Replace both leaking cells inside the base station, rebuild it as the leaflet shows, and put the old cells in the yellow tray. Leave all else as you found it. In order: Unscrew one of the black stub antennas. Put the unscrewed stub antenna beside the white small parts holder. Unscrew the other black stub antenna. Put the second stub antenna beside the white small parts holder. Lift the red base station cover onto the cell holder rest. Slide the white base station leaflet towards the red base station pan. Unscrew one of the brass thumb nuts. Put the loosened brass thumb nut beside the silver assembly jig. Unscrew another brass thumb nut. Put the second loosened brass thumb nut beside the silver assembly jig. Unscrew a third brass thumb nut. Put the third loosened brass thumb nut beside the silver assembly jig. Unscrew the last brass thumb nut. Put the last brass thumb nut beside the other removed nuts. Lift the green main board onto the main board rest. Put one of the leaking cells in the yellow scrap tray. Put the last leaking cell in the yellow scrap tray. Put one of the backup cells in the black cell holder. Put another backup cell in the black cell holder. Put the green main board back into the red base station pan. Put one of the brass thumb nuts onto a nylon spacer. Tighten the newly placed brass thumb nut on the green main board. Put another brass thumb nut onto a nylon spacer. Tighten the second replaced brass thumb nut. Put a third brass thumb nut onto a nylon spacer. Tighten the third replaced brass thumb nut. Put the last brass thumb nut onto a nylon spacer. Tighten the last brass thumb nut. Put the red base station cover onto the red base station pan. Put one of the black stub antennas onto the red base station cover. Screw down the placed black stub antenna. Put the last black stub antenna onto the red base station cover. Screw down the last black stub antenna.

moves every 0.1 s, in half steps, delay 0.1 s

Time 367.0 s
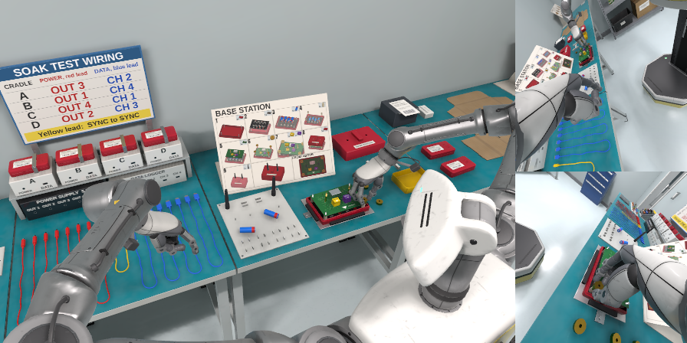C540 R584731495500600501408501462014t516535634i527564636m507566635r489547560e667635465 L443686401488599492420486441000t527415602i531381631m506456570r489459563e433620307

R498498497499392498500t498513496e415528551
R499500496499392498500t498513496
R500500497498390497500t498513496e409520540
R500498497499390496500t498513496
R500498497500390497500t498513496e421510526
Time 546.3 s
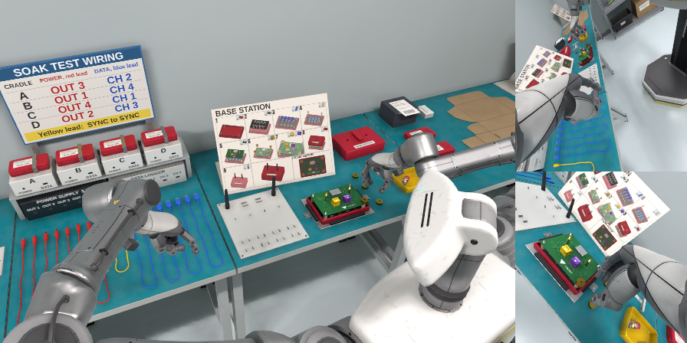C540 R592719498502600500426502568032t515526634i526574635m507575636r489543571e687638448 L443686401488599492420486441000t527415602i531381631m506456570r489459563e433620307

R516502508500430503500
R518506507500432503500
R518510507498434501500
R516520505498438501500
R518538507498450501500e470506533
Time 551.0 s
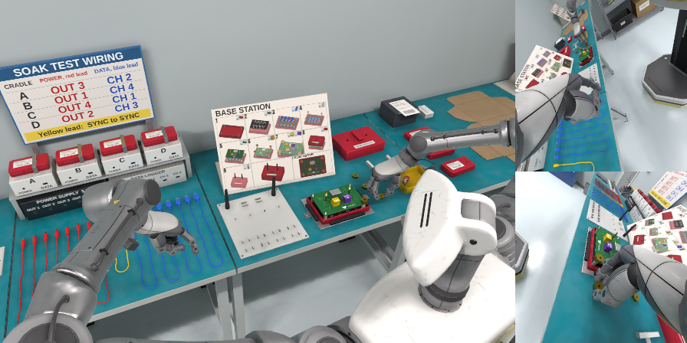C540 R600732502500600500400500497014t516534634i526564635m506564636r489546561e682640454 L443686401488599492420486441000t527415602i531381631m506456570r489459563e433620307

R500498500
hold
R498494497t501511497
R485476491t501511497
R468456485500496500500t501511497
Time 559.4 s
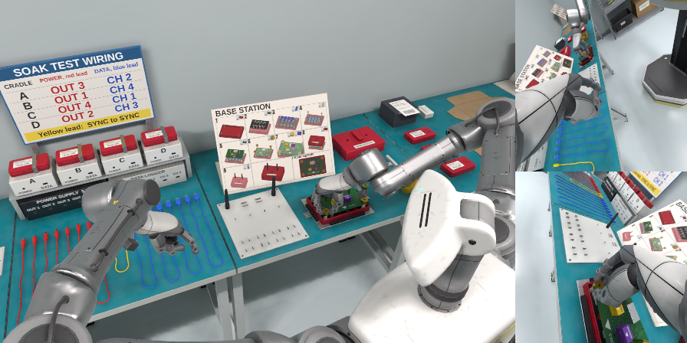C540 R551731482502600500413502550013t516535634i526564636m507565635r488546560e655647474 L443686401488599492420486441000t527415602i531381631m506456570r489459563e433620307

R502502499502612503500t499514496e439544529
R502502499501614502500t499514496
R502500499500614500500t499514496e392520533
R502500499500614497500t499514495i498491497
R502500499502604496500t499514495
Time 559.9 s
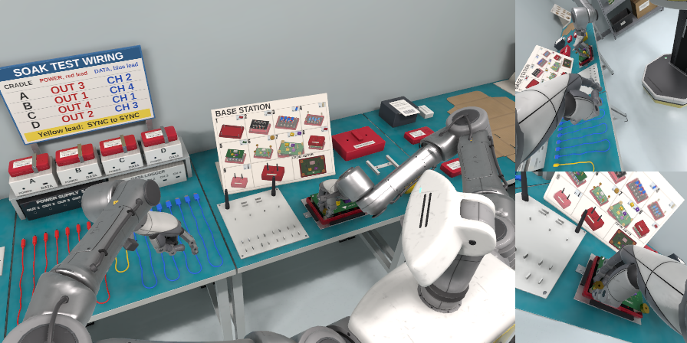C540 R551731482499600499486501599013t516534634i526564636m507564635r488546560e641654480 L443686401488599492420486441000t527415602i531381631m506456570r489459563e433620307

R503500498502584496500t499515495e410514511
R503500498500556497500t499515496
R503500498500528497500t499515496
Rt498515496
Rt499515496
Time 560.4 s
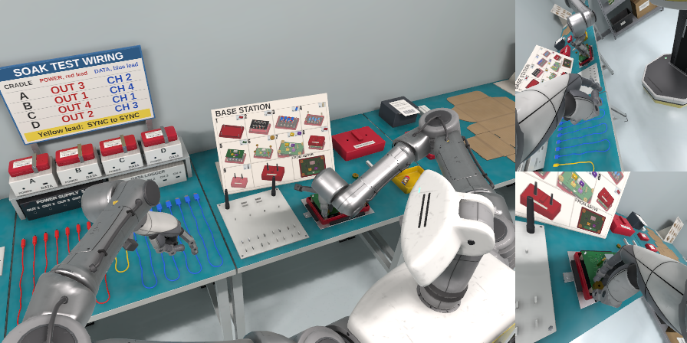C540 R551731482500600500539500592013t516534634i526564636m507564635r488546560e623656483 L443686401488599492420486441000t527415602i531381631m506456570r489459563e433620307

Rt498515495
Rt499508498i499495499m500496499
R503500498500498500500t500501500i500499500m500499500
R503500498500494500500t500499500i500501500m500501500
R502502499500488500500
R502502499500466500500t500499499i499501499m500501499
R502500499500430503500t500499500
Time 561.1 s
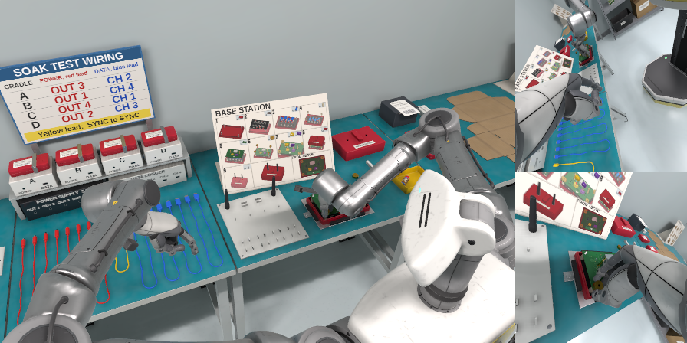C540 R551731482501600500532500595017t516533634i526566636m507566636r488546560e625656483 L443686401488599492420486441000t527415602i531381631m506456570r489459563e433620307

R503498500500402503500t499495500i500504500m500505500e595484485
R504498499501390502500t499495500i500507500m500507500r500498505
R504498499501388502500t499497500i500507500m500505500r501497507
R504498499500388503500t500501500i500503500r501498507e600474466
R503498500497388502500m500499500r501500506
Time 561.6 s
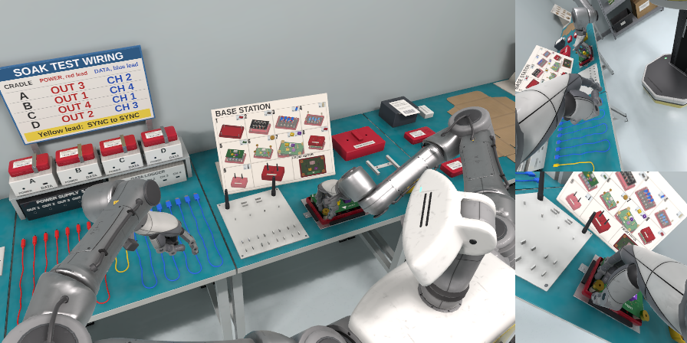C540 R551731482502600500456500590028t515528634i525572635m507572635r489544565e645653479 L443686401488599492420486441000t527415602i531381631m506456570r489459563e433620307

R503498500497388502500i500499500r500500504
R503496500498400504500
R501496502498428504500i500499500
R498496501498452504500i500499500m500502501e476450498
R499496498498460501500
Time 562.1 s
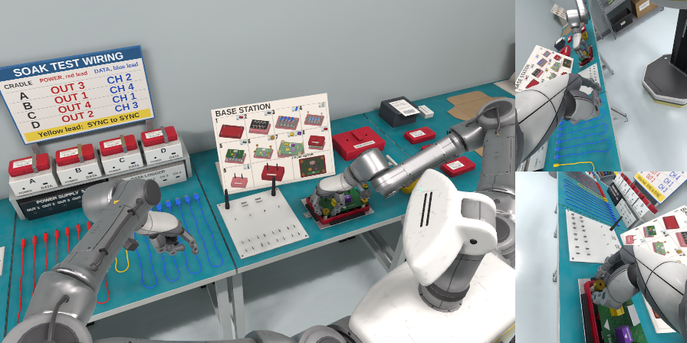C540 R551731482501600500402501518026t515530634i526572635m507571635r489543571e654640473 L443686401488599492420486441000t527415602i531381631m506456570r489459563e433620307

R502498499500460500500
R503498500500462500500e439428499
R501496504500464500500e443448501
R500498500500464500500
R498498494499464498500
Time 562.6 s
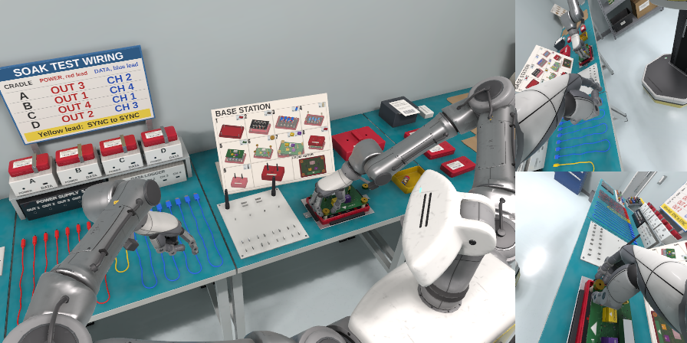C540 R552731482500600500401500487026t515530634i526572635m507572636r489543571e645627473 L443686401488599492420486441000t527415602i531381631m506456570r489459563e433620307

R502498496499464498500
R503498498499464498500
R503498498500462500500e490534513
R500498497502444499500
R499498498502416499500
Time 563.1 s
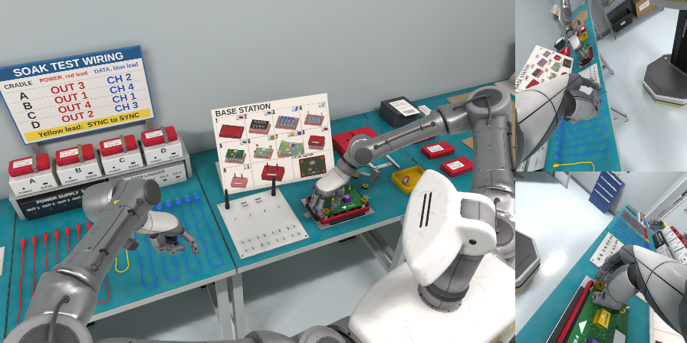C540 R551731482500600501412500452026t515530634i526572635m507572636r489543571e644638476 L443686401488599492420486441000t527415602i531381631m506456570r489459563e433620307

R500500500499396498500e429556530
R502500499499390498500
R500498497499388498500e400532522
R500500497500388497500
R500498500500388497500e399522510
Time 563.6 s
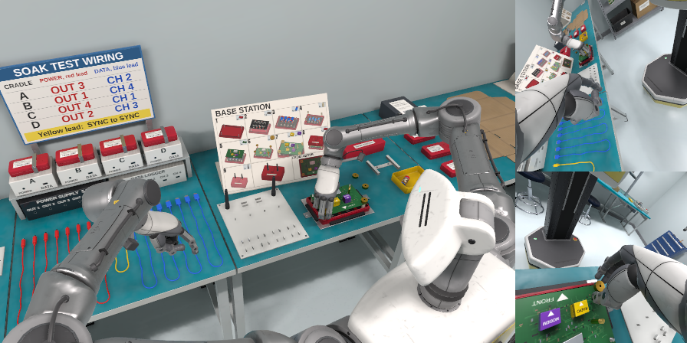C540 R551731482498600500487500401026t515530634i526572635m507572636r489543571e625648482 L443686401488599492420486441000t527415602i531381631m506456570r489459563e433620307

R502500499502388496500e404510503
R503500500503388498500e410496499
R502500499503388498500
R501496502503406498500e444498496
R501494502503436498500
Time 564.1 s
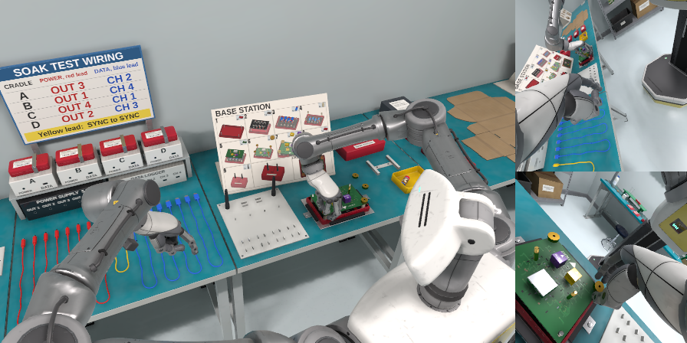C540 R551731481499600498576500435026t515530634i526572635m507572636r489543571e608649482 L443686401488599492420486441000t527415602i531381631m506456570r489459563e433620307

R501494502503464498500
hold
hold
hold
hold
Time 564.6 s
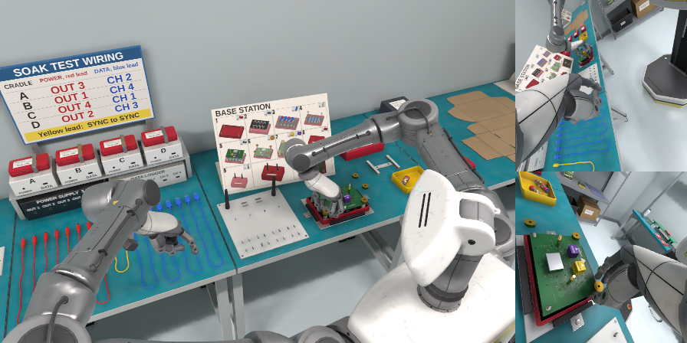C540 R551730482500600500588500453026t515530634i526572635m507572636r489543571e605648482 L443686401488599492420486441000t527415602i531381631m506456570r489459563e433620307

hold
hold
R503500500
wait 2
Rm500499500
Rt501503500i500496500m500496500
R502498499t501505500i500495500m500494500
Ri500495500m500494500
Rt501504500i500495500m500494500
R503498498t500499500i500495500m500497500
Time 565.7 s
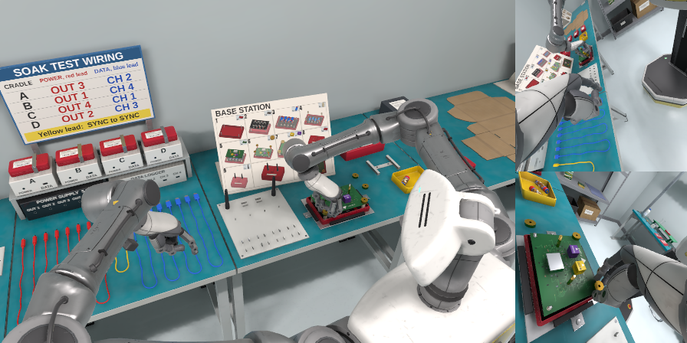C540 R551730482500600500588500453017t516533634i526567636m507566636r489543571e605648482 L443686401488599492420486441000t527415602i531381631m506456570r489459563e433620307

Rt500502499i500498499m500498498
R502498499500502500500t501509498i499497499m500496498r500500499
R502498499500504500500t501512497i499497498m500496498r500500497
R502498499500512500500t501511497
R503498500501526502500t501511497i499495498m500495498r500500497
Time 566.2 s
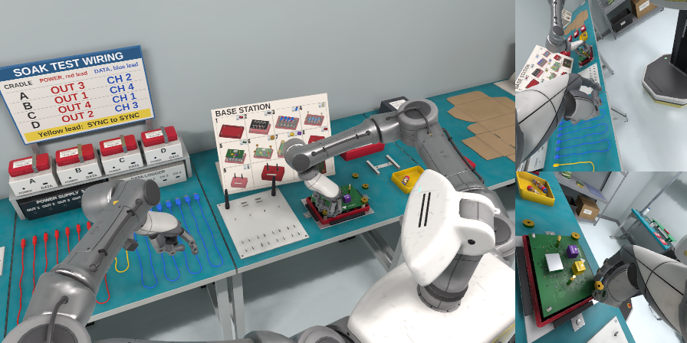C540 R551730482500600500586499450015t516534634i526566635m507565635r489543568e606648482 L443686401488599492420486441000t527415602i531381631m506456570r489459563e433620307

R503498500501546502500t501510497r500500497
R504498499500564500500t501510498r500500497e520504502
R504498499498586501500t501511497i499494499m500494498r500501497
R503498500498602501500t501513496i499493498r500501497e554494501
R503498500500612503500t501515495m499493497r500501497
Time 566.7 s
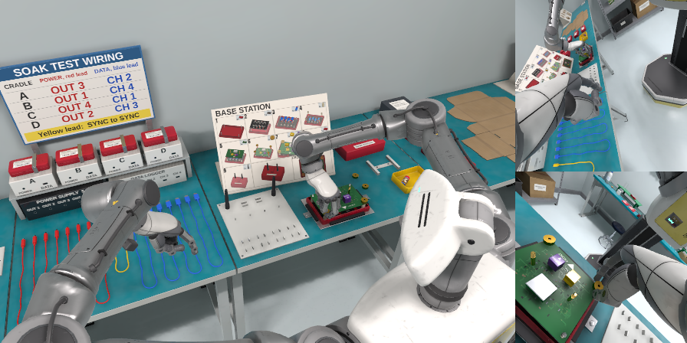C540 R551730482500600500548500413014t516534634i526565635m507565635r489544564e611649482 L443686401488599492420486441000t527415602i531381631m506456570r489459563e433620307

R504498499500614500500t501514496r500501497e579490497
R504498499498614501500t501514496i498493498
R503498500500612503500t501514496r500501499e586476487
R503498500500612503500t501514496r500502499
R502496499501612502500t501514496e577458476
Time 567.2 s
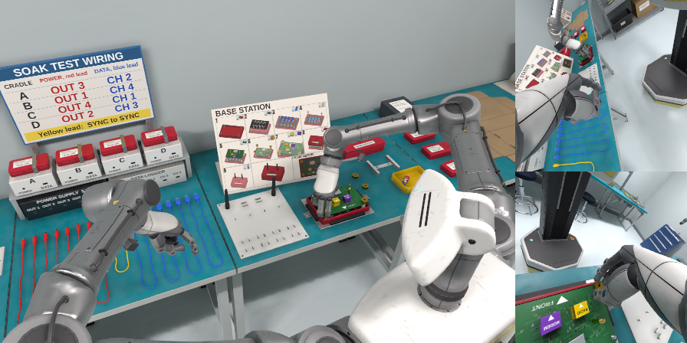C540 R551731482501600500443501418013t516535634i526565635m506564635r489546560e636642479 L443686401488599492420486441000t527415602i531381631m506456570r489459563e433620307

R503498498501604502500t501514496e558448473
R503498500502592503500t501514496
R502498499501576504500t501513496e499424476
R503496498501550504500t501513496i499492497
R502498499501530502500t501513496
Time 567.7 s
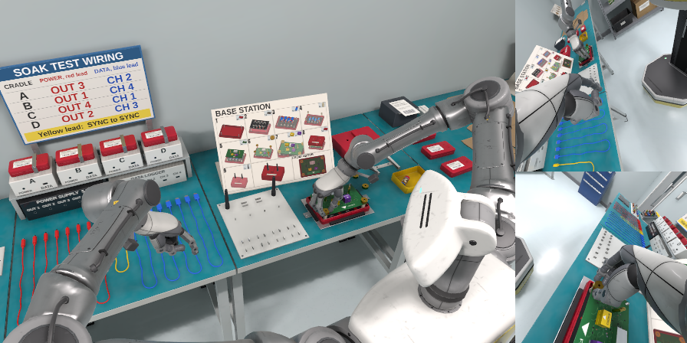C540 R551730482501600500403501475013t516535634i526565636m506564635r489547560e643629474 L443686401488599492420486441000t527415602i531381631m506456570r489459563e433620307

R502498499501522502500t501513496e464452490
R503498498500518500500t500509498i499495499m500495499e498492497
R504498495500518500500t500510497m500495498
R504498495500522500500t500512497i498494498m500494498
R503498498501522502500t500513496i498493498
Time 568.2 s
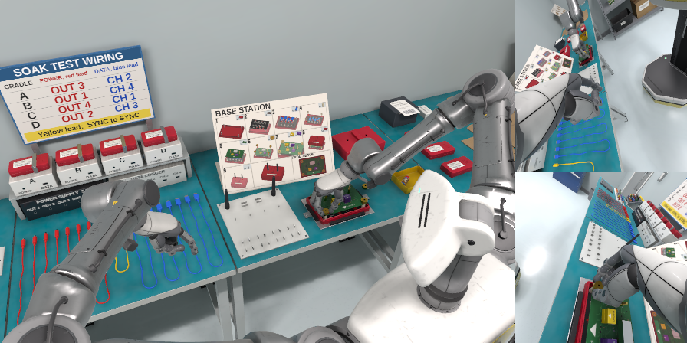C540 R551730482501600500400501496014t516535634i526565636m506565636r489547560e645626472 L443686401488599492420486441000t527415602i531381631m506456570r489459563e433620307

R502498499501522502500t501514495m500493497
R502498499501522502500t500514496
R502498499500522503500t500513496i498492497
R503500498500544500500t500511497i499494498m500495498
R503500498500578500500t500509497i499495498m500496498e523568507
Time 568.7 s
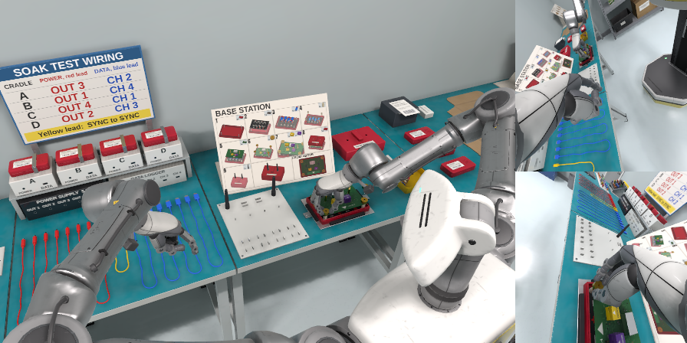C540 R551730482501600500401501515013t516535634i526565635m506564635r489547560e652636473 L443686401488599492420486441000t527415602i531381631m506456570r489459563e433620307

R502498499501602502500t500510497m500495498
R500498500502610503500t500511497i498493498m500494498
R500498500501612502500t500513496m500493497e429536530
R500498500502614499500t500514496i498492498
R502498499500612497500t500514496e385516531
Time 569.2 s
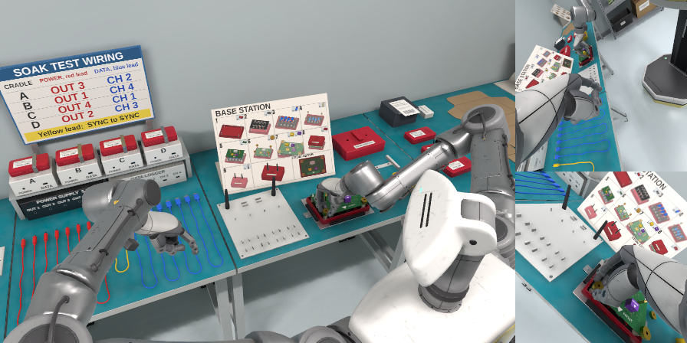C540 R551730482499600499452500588014t516535634i526565636m506564635r489547560e649650477 L443686401488599492420486441000t527415602i531381631m506456570r489459563e433620307

R502498499500612497500t500514496m500494498e378502526
R503498498502598496500t500514496e389494517
R503498498502578496500t500515496
R503498498501550494500t500515495
R503498498t500515495
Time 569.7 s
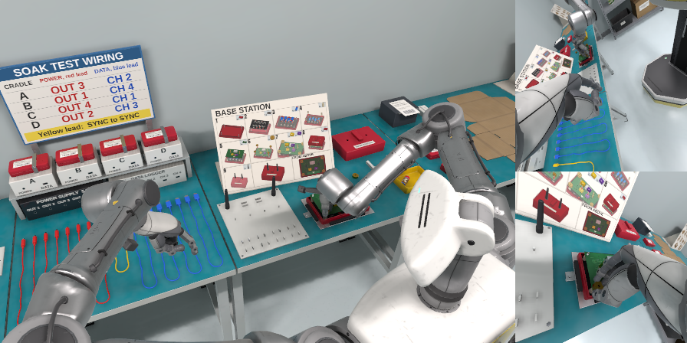C540 R551730482499600500537500593014t516534634i526565636m507564636r489547560e623652483 L443686401488599492420486441000t527415602i531381631m506456570r489459563e433620307

Rt500512496i499494498m500496498
Rt500510497i499495498
R503498498500500500500t500510497m500497498
Rt500505499i499498499m500498499
Rt500500501i500500501m500499500
R502498499500494500500t500499500i500500501m500500501
R502498499500486500500i500501500m500501500
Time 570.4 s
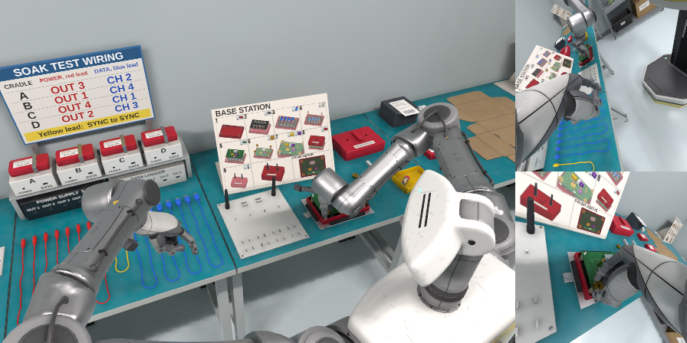C540 R551730482500600500538500592016t516533635i526566636m507565636r489547560e622652483 L443686401488599492420486441000t527415602i531381631m506456570r489459563e433620307

R503498500500458500500t500499499
R503500500498422501500t500498499i500501499m500502499e568492490
R504500499498398501500t499495500i500505500m500506500r500499501
R504498499498390501500t499495500i500505500m500507499r500498505e608486477
R504498499500388503500t500497501m500504500r500497507
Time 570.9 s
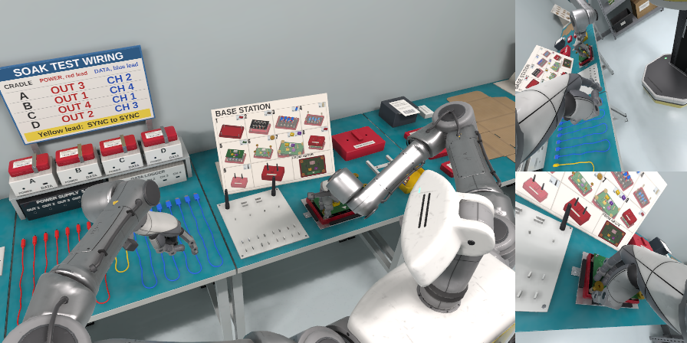C540 R551731482501600499480501598024t515529634i526570636m506570636r489546561e639650480 L443686401488599492420486441000t527415602i531381631m506456570r489459563e433620307

R504498499500388503500t500501501r500497507e595480467
R504498499500388503500t500502500m500499500r500499506
R502496499498388504500e542456475
R503496500498408504500
R501494502498438504500r500500501
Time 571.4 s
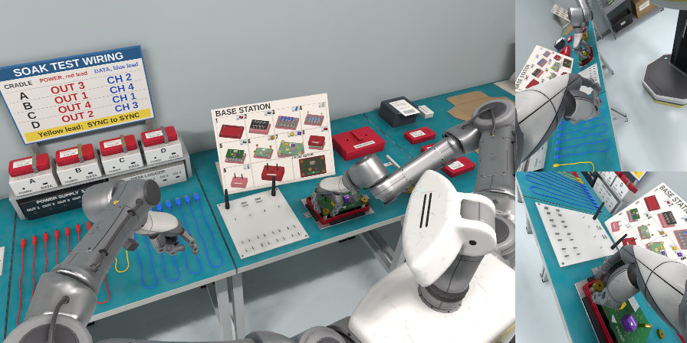C540 R551731481502600500407501537026t515529634i526572636m506572635r489544570e654641473 L443686401488599492420486441000t527415602i531381631m506456570r489459563e433620307

R501496502500460503500
R500498500498466501500
R502498499498466501500
R498500494498466501500e419414497
R497500500500468500500
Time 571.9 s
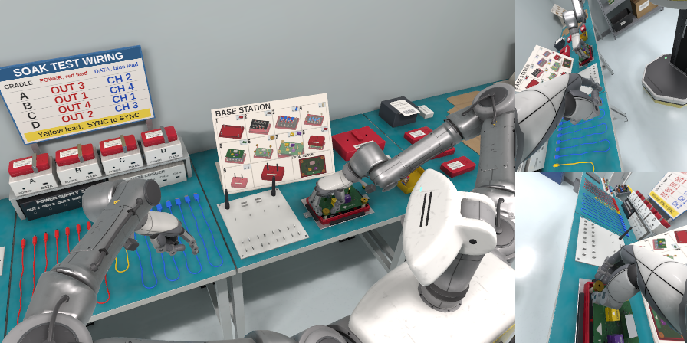C540 R551731482499600500400499500026t515530634i526572636m506572635r489544571e645627472 L443686401488599492420486441000t527415602i531381631m506456570r489459563e433620307

R495500514506478498500e440454498
R502494509503480498500e527540509
R513498487498478497500
R510494487497476500500
R504498495499478498500
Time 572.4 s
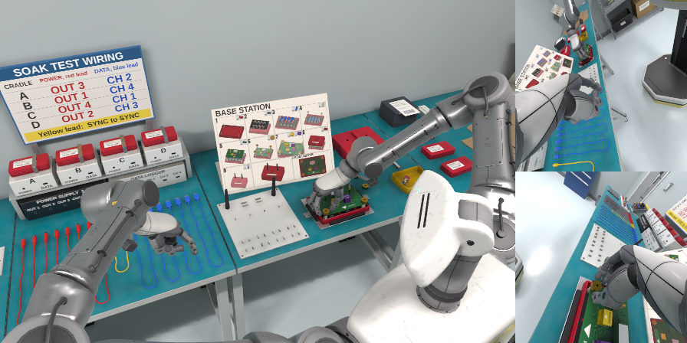C540 R551730482500600501402500480026t515529634i526572636m506572635r489544571e643626473 L443686401488599492420486441000t527415602i531381631m506456570r489459563e433620307

R500500497499478498500
R499498498499480498500
R502498499500480500500
R503498498500480500500
R502498499500480500500
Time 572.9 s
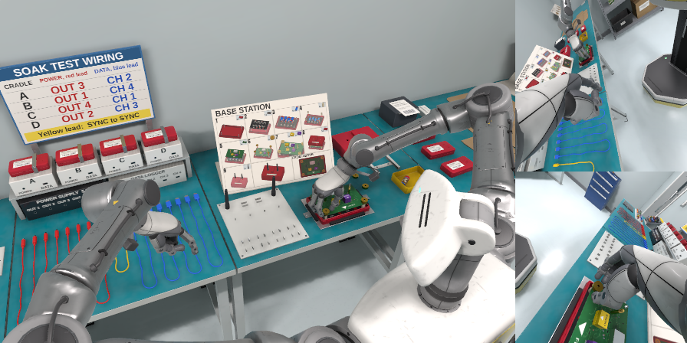C540 R551730482500600501408500460026t515529634i526572636m506572635r489544571e646635475 L443686401488599492420486441000t527415602i531381631m506456570r489459563e433620307

R502500499500472500500
R500500500500440500500e468540520
R502500499499408498500
R499498498499392498500e418546528
R499500498499388498500
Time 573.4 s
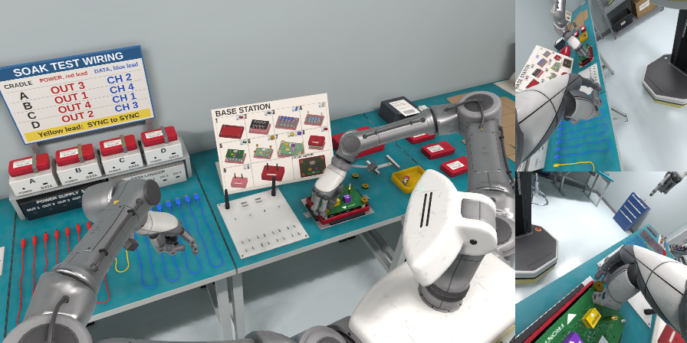C540 R551730482500600501441500419026t515529634i526572636m506572635r489544571e636645480 L443686401488599492420486441000t527415602i531381631m506456570r489459563e433620307

R499498498499388498500e398530518
R500498497500388497500
R500496497502388499500e404514506
R502500499503388498500e409498500
R502500499503388498500
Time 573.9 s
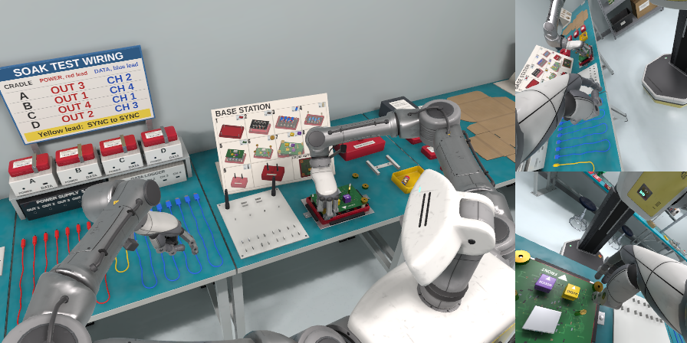C540 R551730482498600499536500407026t515529634i526572636m506572635r489544571e614649482 L443686401488599492420486441000t527415602i531381631m506456570r489459563e433620307

R502498499503396498500e434498496
R503498500503422498500
R503498500503450498500
R501500502503476498500
R501500502502492499500
